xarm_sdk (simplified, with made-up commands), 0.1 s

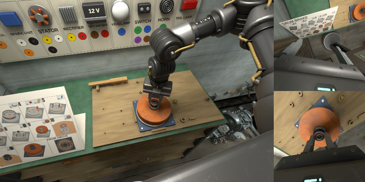R 438 -215 130, 0 0 -100, -51 -86 0, 34. L 373 342 496, 16 -15 -97, -55 -84 4, 110. Base. Head -18 50. Camera 124 -24 631, 61 -20 -77, -31 -95 0
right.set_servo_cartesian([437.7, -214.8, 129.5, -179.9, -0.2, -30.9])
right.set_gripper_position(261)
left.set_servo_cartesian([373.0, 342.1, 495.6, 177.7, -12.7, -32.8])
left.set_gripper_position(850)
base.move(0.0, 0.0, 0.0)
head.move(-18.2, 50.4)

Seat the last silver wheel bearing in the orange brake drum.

right.set_servo_cartesian([437.4, -214.5, 116.5, -179.8, -0.3, -30.9])
right.set_gripper_position(0)
left.set_servo_cartesian([372.4, 342.2, 495.8, 177.7, -12.7, -32.8])
